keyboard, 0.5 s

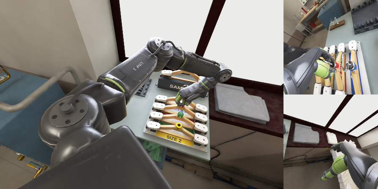R 515 243 153, 0 100 0, 81 0 59, 96, tips 15 -12 123, 21 106 124, 4 106 125, -13 107 122, -28 104 102. L 216 518 410, -1 100 0, 98 0 18, 22, tips 15 -28 124, 24 -67 126, 6 -63 124, -10 -43 56, -22 -41 51. Base. Head 54 48. Camera 642, 0 74 67, 100 0 0

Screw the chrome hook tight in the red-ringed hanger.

L> d2 r17 s2 q8 z18 thumb 0 4 0 index 0 -5 -1 middle 0 -8 1 ring 1 3 7 little 0 1 4
